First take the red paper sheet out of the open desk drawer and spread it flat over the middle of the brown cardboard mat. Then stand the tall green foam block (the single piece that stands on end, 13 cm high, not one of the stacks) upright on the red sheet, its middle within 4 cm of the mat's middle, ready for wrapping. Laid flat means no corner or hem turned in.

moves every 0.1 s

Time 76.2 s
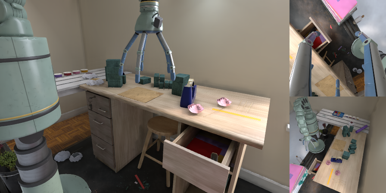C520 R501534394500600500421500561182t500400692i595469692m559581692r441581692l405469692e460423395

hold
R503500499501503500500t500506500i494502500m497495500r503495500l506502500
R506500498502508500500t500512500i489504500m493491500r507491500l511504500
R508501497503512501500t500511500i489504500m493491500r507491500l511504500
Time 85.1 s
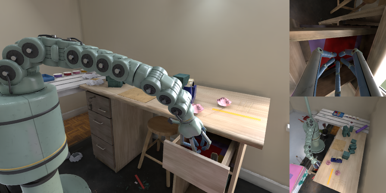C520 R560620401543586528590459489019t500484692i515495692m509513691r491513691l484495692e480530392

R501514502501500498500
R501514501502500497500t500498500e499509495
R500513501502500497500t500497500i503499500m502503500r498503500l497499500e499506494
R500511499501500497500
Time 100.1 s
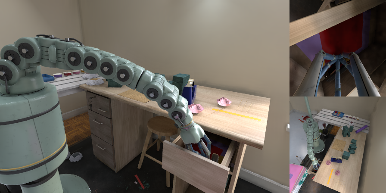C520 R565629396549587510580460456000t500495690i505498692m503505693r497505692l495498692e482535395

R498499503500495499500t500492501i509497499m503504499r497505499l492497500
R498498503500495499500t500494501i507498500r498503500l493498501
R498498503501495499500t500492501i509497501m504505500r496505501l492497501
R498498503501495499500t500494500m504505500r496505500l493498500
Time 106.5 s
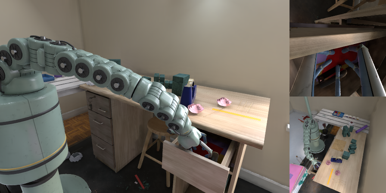C520 R561630402547582532588454487049t500473689i531490690m519526690r481527690l473491689e479539382

Rt500487503l488496503
Rt500485503l486496503
Rt500483503l485495503
Rt500482504l483495504
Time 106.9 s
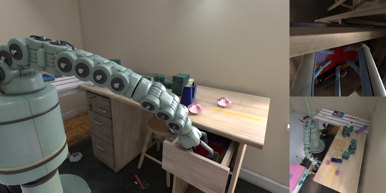C520 R562629402548582532588454487060t500470689i537488692m523532692r477532692l471491689e479539382

Rt500481504l482494504
R498509501t500480505l481494504
Rt500479504l481494503
Rt500478504l480493503
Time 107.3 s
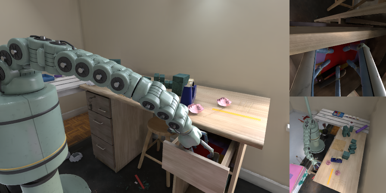C520 R562629402548582532588454487062t500467690i537488692m523532692r477532692l468490690e479538383

Rt500477504l480493503
Rt500476503l479493503
Rt500476503l479493503
Rt500476503l479493503
Rt500478503i499500500m499499500r501499500l480494503
hold
Rt500490503i497501500m498498500r502497500l491497503
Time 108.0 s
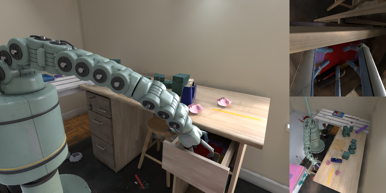C520 R562628403548582532588454487063t500464691i537488692m523531692r477531692l465489691e479538383

R496514501t500501500i492503498m495493498r505493498l504501500
Rt500508498i485505496m491488496r509488496l513504497
Rt500510498i485505496m490487496r509487496l515505497
Rt500505500i492503498m495493498r505493498l508503499
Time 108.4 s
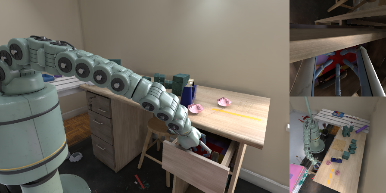C520 R561630403547582532588455487033t500476687i521493688m513518688r487518688l478493688e479539383

R501507500t500500502i499500501m499499501r501499501l502501501
R501506500t500497503
Rt500495503i503499502m502503502r498503502l496499502
R500507500t500491504i506498502m504505502r496505502l492497503
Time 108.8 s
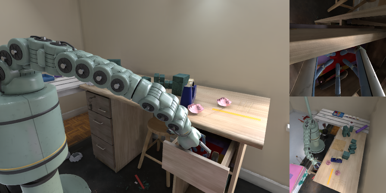C520 R561631403547582532588454487034t500478688i523493690m514520690r486520690l480493688e479539383

Rt500489503i509497502m505507502r495507502l489497503
Rt500488503m504506501r496506501l488496503
Rt500486504l487496504
Rt500485505l485495504
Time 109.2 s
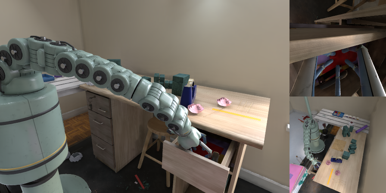C520 R561630403548582532588454487046t500477688i531490691m519526691r481526691l478493689e479539383

Rt500483505l483495504
R499508501t500483505i499500500m499499500r501499500l484495504
Rt500482505l483495504
Rt500481505l483494505
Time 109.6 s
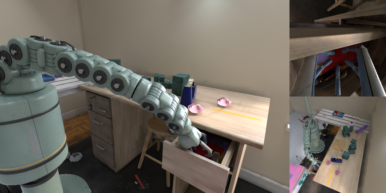C520 R562630403548582532588454487046t500475689i530490691m518525691r482525691l475492690e479539383

Rt500480505l482494505
Rt500480505l481494504
Rt500479505l481494504
Rl481494504
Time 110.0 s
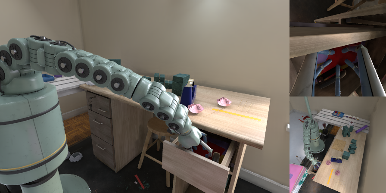C520 R562629403548582532588453487047t500473691i530490691m518525691r482525691l473491691e479539383

Rt500479504l481494504
Rt500479504l481494504
R497510501l480494504
R497507501t500479504
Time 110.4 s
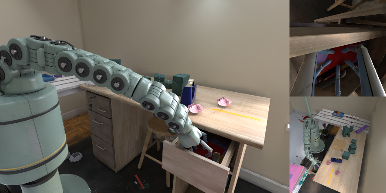C520 R562629403548582532588453487049t500470691i530490691m518525691r482525691l471491691e479538383

R497503501t500478504i501500500m501501500r499501500l478493504
R497501500t500480503
R497500500t500485502l484495502
R497500499t500490501l489496501
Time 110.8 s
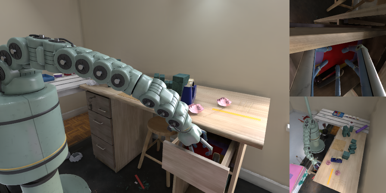C520 R562627403548582532588454487060t500456694i531490691m519526691r481526691l458486694e479535383

R497500499t500506498i495502499m497496499r503496499l507502498
Rt500520495i484505495m490487495r510487495l524508493
Rt500531491i472509490m483476490r518476490l539513487
R501500500t500529490i469510487m481473487r519473487l538512485
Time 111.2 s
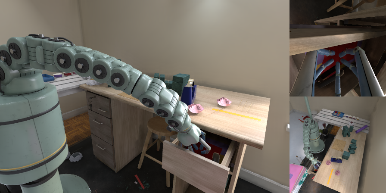C520 R561627403547582532588454487013t500481686i509497684m506508684r494508684l488496684e479535382

Rt500492503i516495505m510514505r490514505l488496504
hold
hold
hold
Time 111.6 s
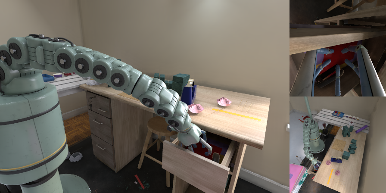C520 R561627403547582532588454487052t500468691i530490691m519526691r481526691l470490691e479535383

R500499500500500499500t500497500i504499500m502503500r498503500l496499500
R501499500501500499500t500497500i503499500m502502500r498502500l497499500
R501499500501500499500t500495500i505498500m503504500r497504500l495499500
R502499500501500498500t500497500i503499500m502502500r498502500l497499500
